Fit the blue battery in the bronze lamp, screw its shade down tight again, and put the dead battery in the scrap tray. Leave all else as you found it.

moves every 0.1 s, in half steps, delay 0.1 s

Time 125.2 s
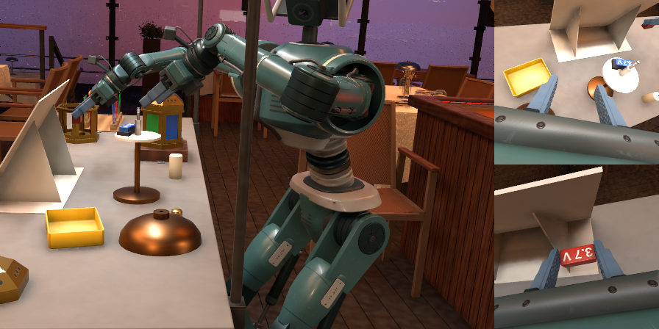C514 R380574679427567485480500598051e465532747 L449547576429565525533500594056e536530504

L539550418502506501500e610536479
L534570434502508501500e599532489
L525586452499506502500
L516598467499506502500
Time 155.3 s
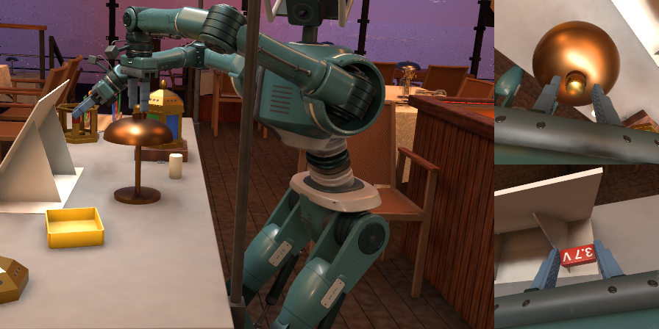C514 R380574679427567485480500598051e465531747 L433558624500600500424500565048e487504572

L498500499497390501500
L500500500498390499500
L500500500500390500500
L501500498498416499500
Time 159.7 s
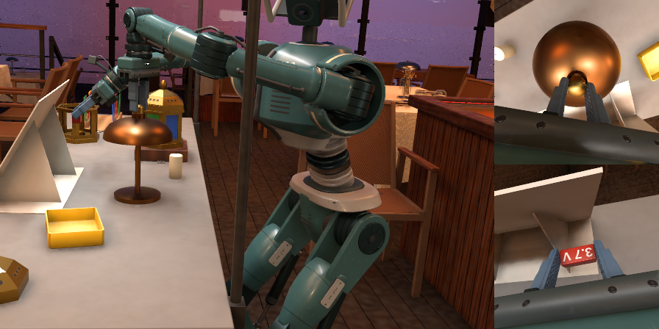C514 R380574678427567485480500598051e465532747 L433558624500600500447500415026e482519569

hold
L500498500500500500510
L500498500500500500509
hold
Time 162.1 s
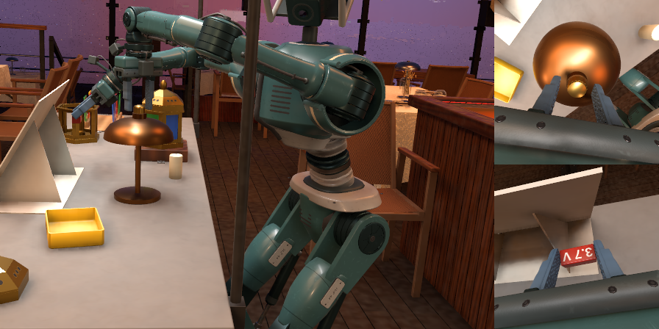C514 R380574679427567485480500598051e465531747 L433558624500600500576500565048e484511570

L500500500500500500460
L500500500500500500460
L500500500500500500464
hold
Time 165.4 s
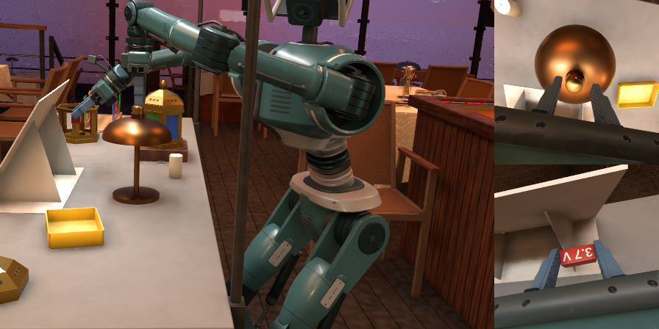C514 R381573670427567485480500598051e459528741 L437552621503600503511502401044e484514563

R517486397e442458431 L569478435514472478500
R516484399499502502500e444460423 L570480437514472478500
R515484401e448462416 L569482439514472478500
R516486399 L569486439512472477500
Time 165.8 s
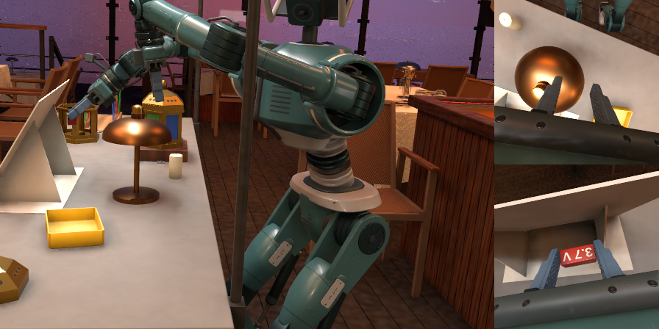C514 R385570649427567486481500598051e446519725 L451548608516598515531510406044e492514544

R517484397500500500500 L569490439513472475500
R517486397 L567498438515472476500
R516488399 L566506440515472476500
R516490399e477480401 L565512441514472478500e567532426
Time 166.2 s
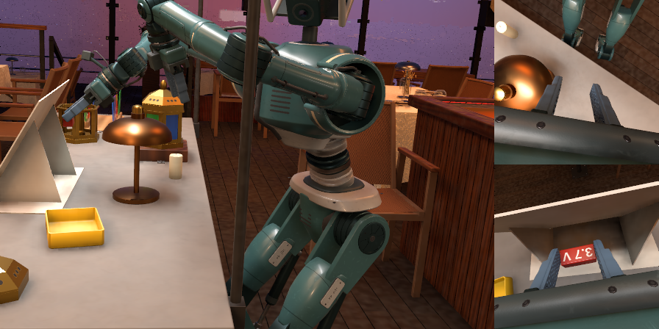C514 R388567626427567486481500598051e438515704 L466546595527592530552513416044e503520526

R516492399499502502500 L563520445514472478500e572530429
R515490396 L561528444515472476500
R517494397 L561534444515472476500
R517496397500500500500 L560538445514472478500
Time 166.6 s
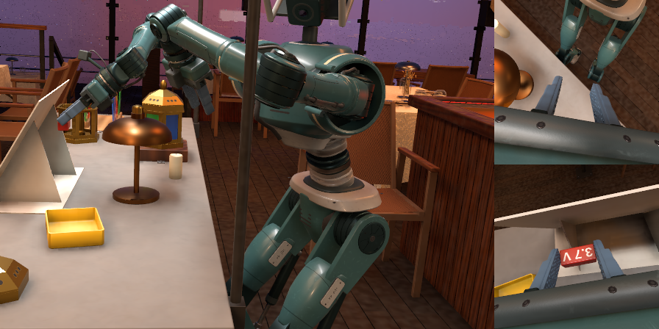C514 R392566604427567487482500598051e436512682 L479551583533582546571511430044e520528511

R516498399 L559540447514474478500
R517498397e517504397 L557540446514474478500
R516498399499500502500 L555538445514474478500
R516498399 L550534453512476481500
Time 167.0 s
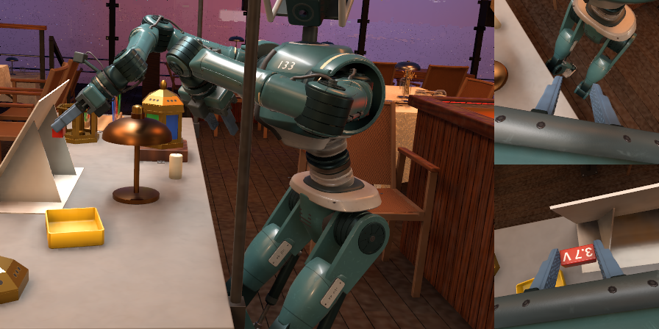C514 R396565582427567487483500599051e439514660 L492560571534571562585505447044e542536503

R515500404 L534526467507484485500
R512498420500502500500 L519514481504490490500
R508498446 L508506491
R505498470 L501500498500500500500
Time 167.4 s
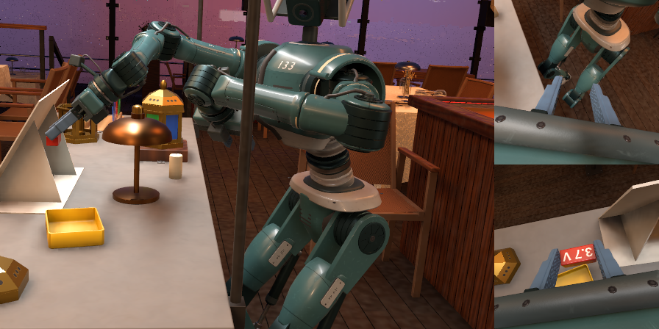C514 R399565563427567489484500599051e446518642 L499565564533564569591500458044e551538502

L499500502
R499500497
L500500500
hold
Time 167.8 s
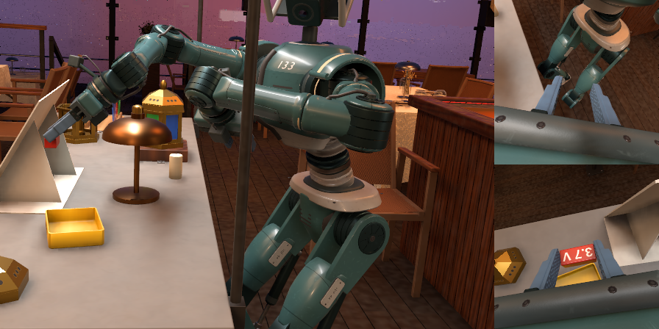C514 R399565560427567488484500599051e447519641 L499565565533564569590500457044e551539502

hold
hold
L500502500
hold
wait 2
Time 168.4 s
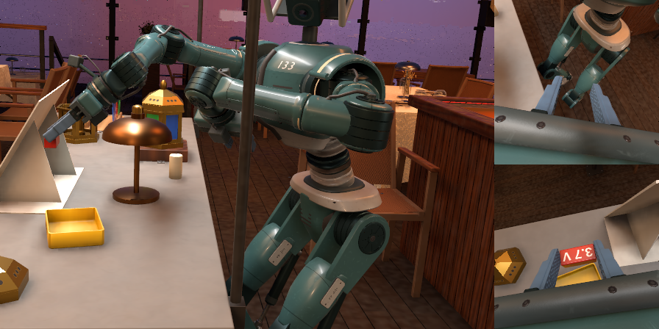C514 R399565560427567488484500599051e447519641 L499565565533564569590500457044e551539502

B498503500
B492509501
B485517501
B481522501
B481522501
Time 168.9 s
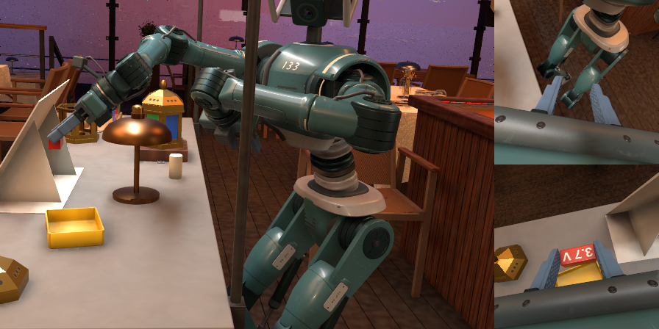C514 R405565557427567488484500599051e455519637 L505565562533564569590500457044e559539498

B485517501
B493508501
hold
R496502502
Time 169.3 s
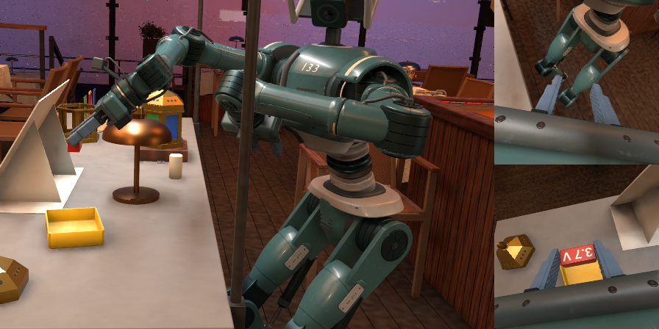C514 R413565553427567488483500599051e460519634 L513565558532564569591500458044e565539496

hold
hold
hold
hold
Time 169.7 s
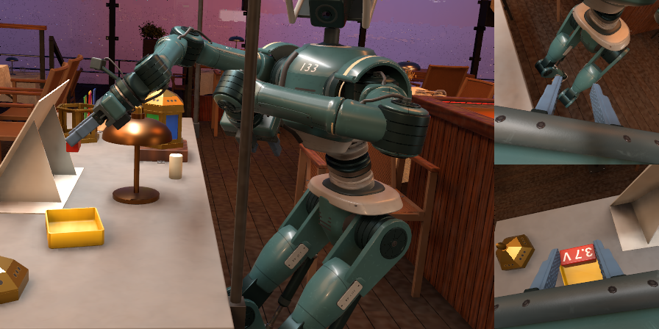C514 R412565554427567488483500599051e460519635 L512565558532564569591500458044e564539496

R497520505
R496544510
R492572516
R492588521
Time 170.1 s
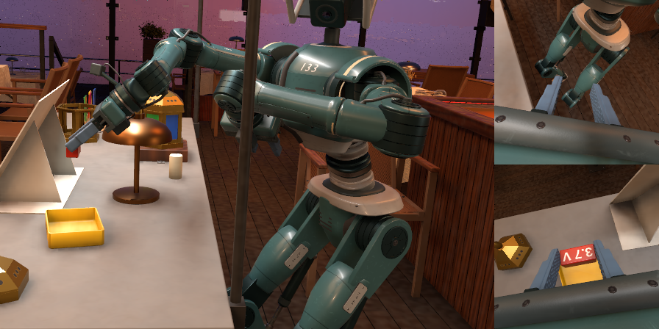C514 R412572555427567488483500599051e458523636 L512565558532564569591500458044e564539496

R490598524
R491598522500498500500
R492594521
R492586516
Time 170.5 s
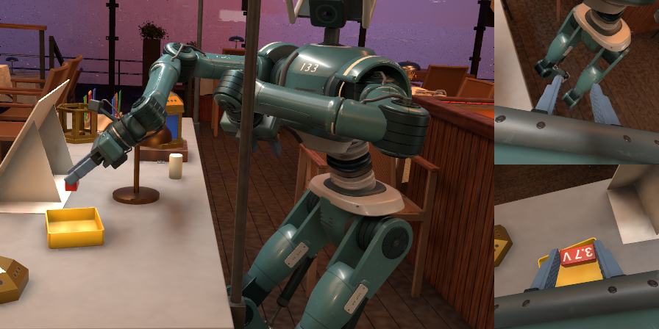C514 R410590559427567488483500599051e456531638 L512565558532564569591500458044e564539496

R496576510
R501564503
R500546500
R500530500
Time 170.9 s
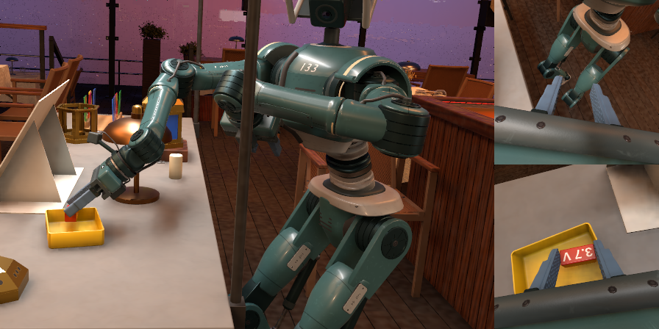C514 R409608562427567487483500599051e456542637 L512565558532564569591500458044e564539496

R500516500
hold
hold
hold
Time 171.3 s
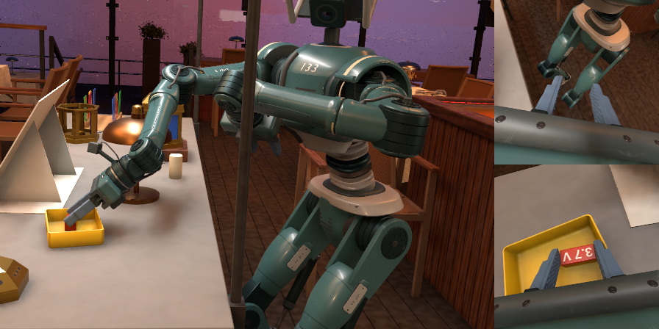C514 R409611562427567487483500599051e457543637 L512565558532564569591500458044e564539496

R502502501500500500511
hold
R500502500
hold
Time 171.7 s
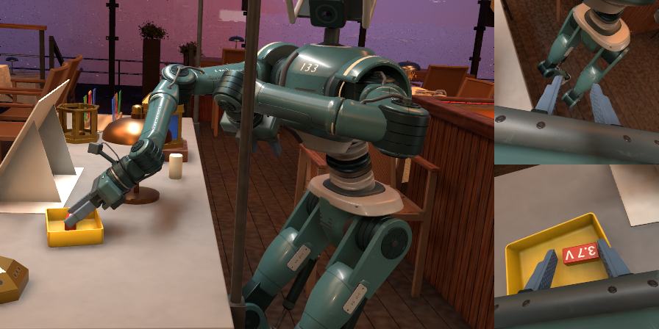C514 R409611562427567487483501599062e457543637 L512565558532564569591500458044e564539496

R503486499
R504464500e495470504
R506440501
R508422503
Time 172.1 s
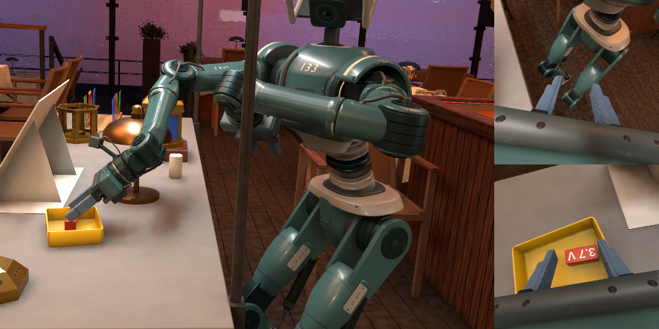C514 R410604562427567487483500599062e456538638 L512565558532564569591500458044e564539496

R506410501
R504402500
R504410500
R503430499
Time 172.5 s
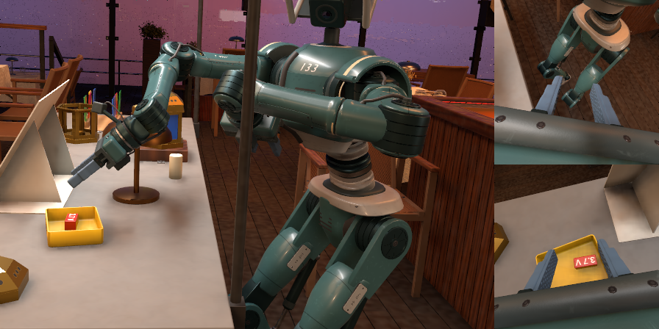C514 R411584562427567487483500598062e454526641 L512565558532564569591500458044e564539496

R502460501
R500484500
hold
hold
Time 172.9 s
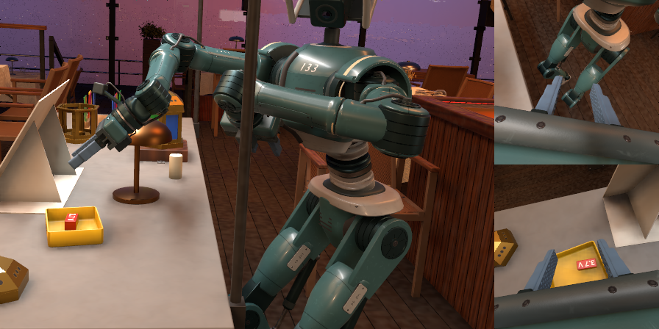C514 R411579562427567487483500598062e454524642 L512565558532564569591500458044e564539496

hold
hold
hold
hold
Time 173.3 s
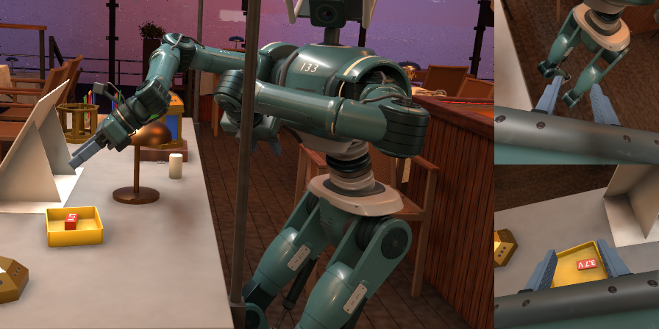C514 R411579562427567487483500598062e454524642 L512565558532564569591500458044e564539496

hold
hold
hold
hold
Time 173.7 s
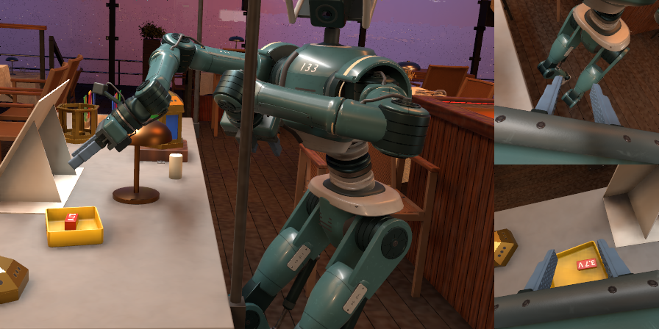C514 R411579562427567487483500598062e454524642 L512565558532564569591500458044e564539496

done
